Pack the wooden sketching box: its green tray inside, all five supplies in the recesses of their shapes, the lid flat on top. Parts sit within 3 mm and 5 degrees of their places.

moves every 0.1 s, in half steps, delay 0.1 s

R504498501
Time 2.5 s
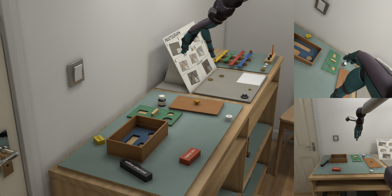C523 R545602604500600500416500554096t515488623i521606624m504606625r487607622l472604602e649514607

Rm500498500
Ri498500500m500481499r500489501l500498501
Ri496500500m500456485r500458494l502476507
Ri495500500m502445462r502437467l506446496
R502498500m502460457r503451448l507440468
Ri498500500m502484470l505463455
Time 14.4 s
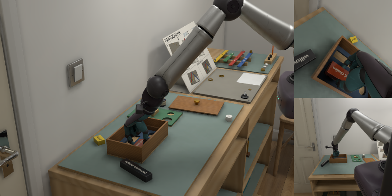C523 R489675566517598491413519545020t515523624i515572625m506545563r490543556l478542551e565555578

Rt500499500i500501500
R503494504t500497500i500503500
R499478504e503494518
R497460505i500501500e508484523
R493440505498494502500t500498500m500499505r500499504l500500502e515472528
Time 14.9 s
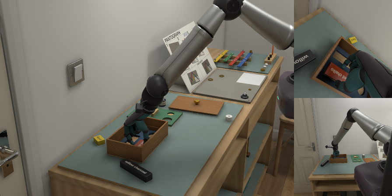C523 R488673566517598491413519545025t515520625i515575625m506545563r490543556l478542551e565555579

R493428505498486502500m500499506l501498505
R496432501499474504500m500500506r500497504l500499503
R499444496499464506500m500500506r500499505l501498505
R502458489499458506500m500499505r500499505
R503466481499456508500i500501500m500499504r500500504
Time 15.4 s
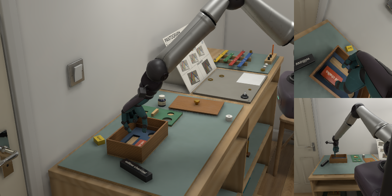C523 R487660566516599494406517529026t515519625i515575625m506544571r490540563l479540557e570548586

R502474475497456509500l500500502
R503482467497456509500r500500501
R502490463497456507500
R503498457499456506500t500499500
R502504453499456508500
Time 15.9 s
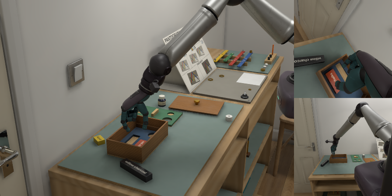C523 R487656559512599497401512496026t515519625i515576625m506543574r490540566l478539560e572546593

R504506449499456508500
R504506449497456509500
R502506449497456509500i500501500
R502506449497456509500
R502508449499456506500
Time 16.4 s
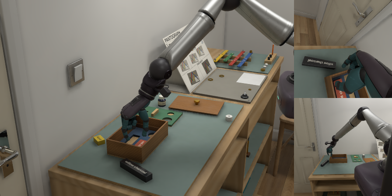C523 R487657548506600500407506463027t515518625i515576625m506543574r490540566l478539560e569552600

R504510451499456506500
R502514453497458507500t500499500e478568540
R502524453497464507500e476570526
R503538455499472506500t500499500i500501500e475566508
R501554459499482504500e474558488
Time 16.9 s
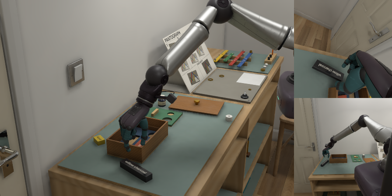C523 R486661537501600500423501436028t515517625i515576625m506543574r490540566l478539560e564564607

R503560467e476548480
R503544481
R503522493
hold
hold
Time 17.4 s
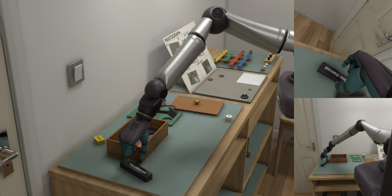C523 R486671531500600500427500432029t515517625i515577625m506543574r490540566l478539560e560573605

hold
R502510502t500502500
R503520504t501506499i501495500m500500499r500500499l500500499
R503526504500502500500t500503500i500496500m500500501r500500501l501500500
R500522502t500504500m500500499r500501500
R502518500t500503500i500496500m500500501r500500501
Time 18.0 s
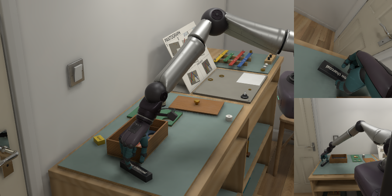C523 R486674532500600500427500432023t515521624i515574625m506543574r490540566l479539559e559575604

R502516502t500504500i500494500
R503510504t500504499m500500499r500500499l500500499
Rt500503500m500501500r500500499l499500500
Rt500503500i500496500r500500501
R502498502t500501500i500498500m500500501r500500501
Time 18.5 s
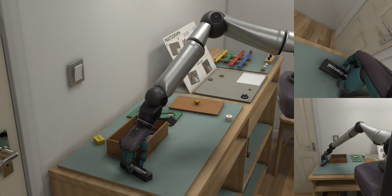C523 R486677532500600500426500432016t515525624i515568625m506544574r490540566l478539559e559576603

Rt500504499i500494499m500500498r500500498l501500499
R502494502t500507498i501492498m500500497l501501497
R502474502m500500497r500500497
R502448502t500508498i501491498m500500497r500500497l501500497
R503412504i501492498m500500497r500500497l500500498
R504394510500502500500t501508499m500500497r500500497l500500498
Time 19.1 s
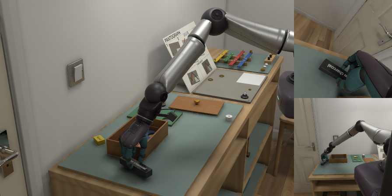C523 R486672532500600500426500433014t515526624i515567625m507544570r490540562l479540556e559574604

R499408520499514504500m500500497r500500497l500500498e527434506
R500444535499528506500
R497476545497540509500m500500497r500501497l500501498
R496490551497544509500
R497496555498546511500m500500497l500501498
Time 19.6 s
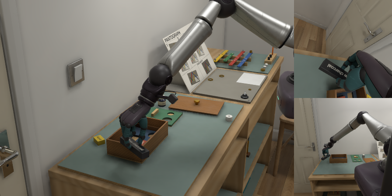C523 R485658538496600499416496446014t515526624i515567625m507544566r490541558l478541553e566558602

R497496559498546511500
R497494559498546511500m500501498r500501499l500501499
R496492559498546511500
R494492560498546511500
R492490560498546512500r499501499
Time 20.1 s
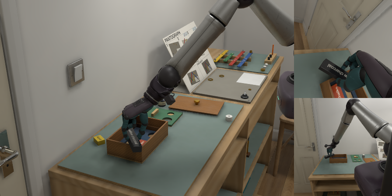C523 R484658550489599499403489478015t515526624i515567625m507545563r490542557l478542551e574544572

R494492560498546512500
R494494560498546512500
R495496558498546511500
R495496558500546510500
R495496558500546510500
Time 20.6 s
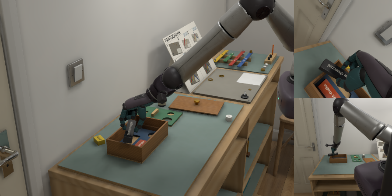C523 R482657563481598502403481513015t515526624i515567625m507545563r490542556l478542551e579548548

R495496556500546510500
R496496551498542511500
R499498543497534509500
R500498526499522506500
R500498514
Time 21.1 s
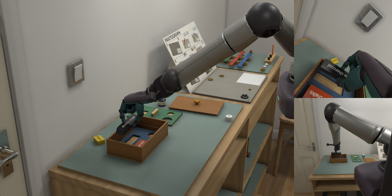C523 R480656574475597507413475542015t515526624i515566625m507545563r490542556l478542551e582558534

hold
hold
hold
R504518501502502500500
R504540501
R504562501
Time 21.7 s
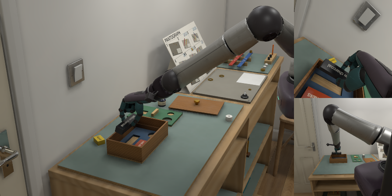C523 R480657575475596508415474545015t515526624i515566625m507545563r490542556l478542551e582561532

R502568502
R502560502
R502546502
R502530502
R502520502
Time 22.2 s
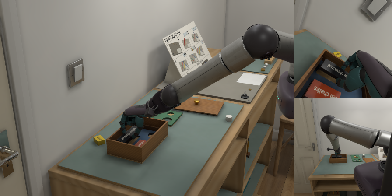C523 R480670575475596509415474545015t515526624i515566625m507545563r490542556l478542551e579573528

R503510504502500500500
R505506505
R505504503504502497500
R502504502505502495500
R502504500503502491500
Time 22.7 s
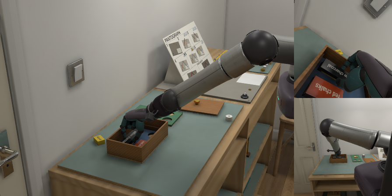C523 R480673575476596510415474545015t515526624i515566625m507545563r490542556l478542551e579576527

R504502499498502490500
R502502502496500488500
R498502502494500489500
R498502502
hold
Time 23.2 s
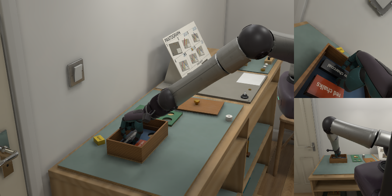C523 R480675575483598510413480546015t515526624i515567625m507545563r490542556l478542551e576572532

hold
hold
hold
R502498502t501506499i501494499
R502500502t500502500i500498500
R502498502t500499500i500501500
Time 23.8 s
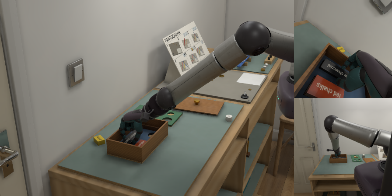C523 R480675575485598509413482546015t515526624i515567625m507545563r490542556l478542551e575571534

R504494501t500497500i500503500
R506476499
R510456498t500501500i500499500
R512426498500500498500t500499500i500501500m500499502r500499501l500499501
R515408506t500498500i500502500m500499506r501497503l500500503
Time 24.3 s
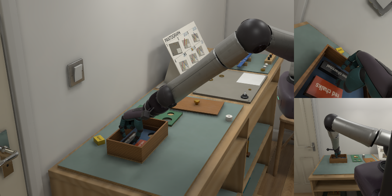C523 R480672575484598509413482546019t515524625i515570625m507545563r490542556l478542551e576568534

R520410537497498496500m500498507r500499506l500499504
R530430574497498494500t500498500i500502500m500499507r500499505l501498506
R539460605495500493500m500500506
R546486618495500493500t500499500i500501500r500500502l500500502
R549502624r500500502l500500502
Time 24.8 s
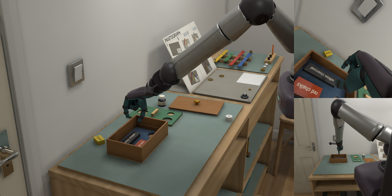C523 R485656585488599507412486546021t515522624i515572625m507543572r490540562l478540557e579550547

R547506626497498494500t500499500i500501500r500500502
R547506626497498494500r500500502
R547506628497498494500t500499500i500501500r500500502l501499501
R549506628495500495500t500499500
R549506628495500495500t500498500i500501500
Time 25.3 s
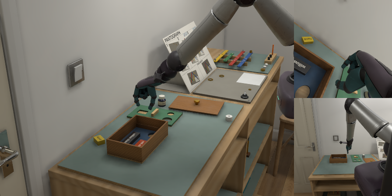C523 R495657613492600505411491546023t515521624i515573626m507543574r490540565l478539559e576542571

R549506628t500499500
R549508628497498494500t500499500
R549512624497498494500
R546514622497500494500t501499500i500501500
R543518617497500496500
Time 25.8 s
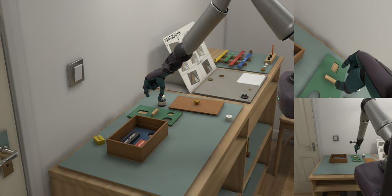C523 R505659640496600502411496545025t515519624i515574626m507543574r490540566l479539560e580539603

R540520607497500496500t500499500i500501500
R536520595497500496500
R531518578497500496500
R520512549
R510506523
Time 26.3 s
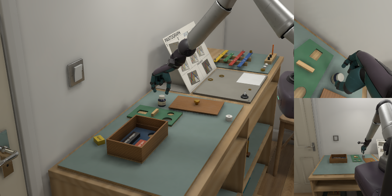C523 R513664663500600500411500545026t515518624i515575626m507543574r490540566l479539560e590544630

hold
R502498500
hold
R502500500t500502500i500498500
R502510498t500501500i500499500
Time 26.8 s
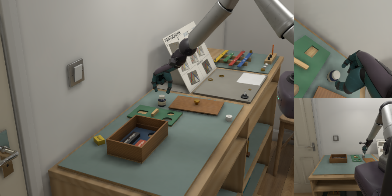C523 R514665666500600500411500545026t515518624i515575626m507543574r490540566l479539560e592545633

R501522496
R502526498t500505499i500495499r500500499l500500499
R502524498t500505500i500495500r500501500
R502520500t500511500i500488500
R502518500t500500501i500499500r500500501
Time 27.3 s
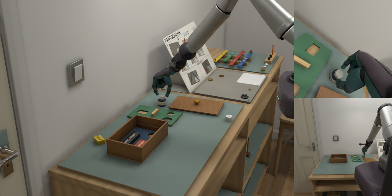C523 R514669666500600500411500545018t515524624i515570625m507543574r490540565l479539559e589547633

Rt500506499i500494499m500500499r500500499
R502506498t500509497i501491497m500500497r500500497l501500497
Rt501511498i501490498
Rt501509498m500500497r500500497
Rm500500497r500500497l501501497
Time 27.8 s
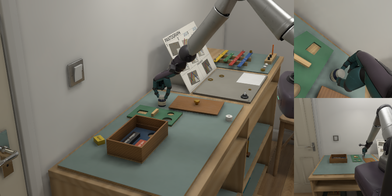C523 R514671666500600500411500545011t515528624i515565625m507544571r490540563l479539557e588549632

Rm500500497
Rm500500497r500500497l500500498
Rm500500497r500501497l500500498
hold
Rm500500497r500501498l500501498
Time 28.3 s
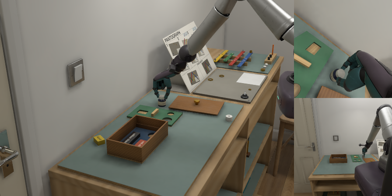C523 R514671666500600500411500545011t515528624i515565625m507544566r490541559l479540553e587549632

hold
Rm500501498r499501498l500501499
hold
hold
R501480492500502502500
R499462480500508502500
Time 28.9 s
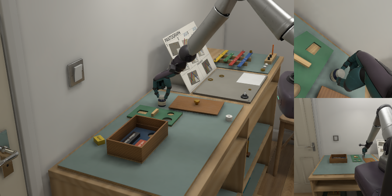C523 R514671666500600500411500545012t515528624i515565625m507545563r490542556l478541551e588549632

R495440454505518503500
R491428431507528503500
R486424415509534505500
R487426409509536505500
R489440405507538505500
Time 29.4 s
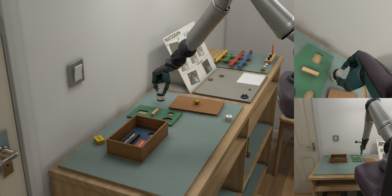C523 R512658654498600504420496560012t515528624i515565625m507545563r490542556l478541551e581539608

R486452399507538505500
R484468391509538505500
R483480383509538507500
R482490377509540507500
R482496375509540507500e519572333
